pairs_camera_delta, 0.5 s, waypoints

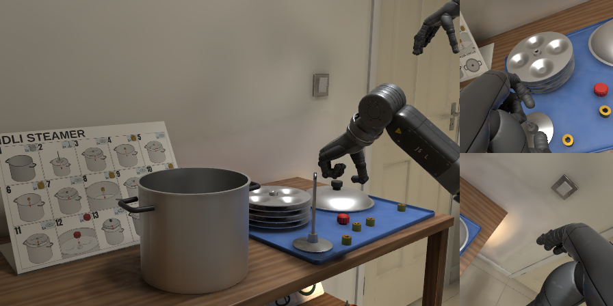R 601 -301 1331, 0 98 18, -64 -14 76, 96, tips 15 -12 123, 21 106 124, 4 106 125, -13 107 122, -28 104 102. L 255 65 1013, 19 90 40, 75 13 -65, 20, tips 17 -22 106, 17 -71 107, 6 -44 74, -10 -41 66, -21 -39 60. Base. Camera 403, 0 -98 -18

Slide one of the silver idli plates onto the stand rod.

R: position x=+0 y=+0 z=-1 | L: position x=+7 y=+111 z=+27 rotation rx=+1.7 ry=+1.4 rz=-2.1 grip=-1 thumb thumb_x=+0 thumb_y=+0 thumb_z=+0 index index_x=+0 index_y=+0 index_z=+0 middle middle_x=+0 middle_y=+0 middle_z=+0 little little_x=+0 little_y=+0 little_z=+0 | base forward=+0 left=+0 turn_left=+0.0
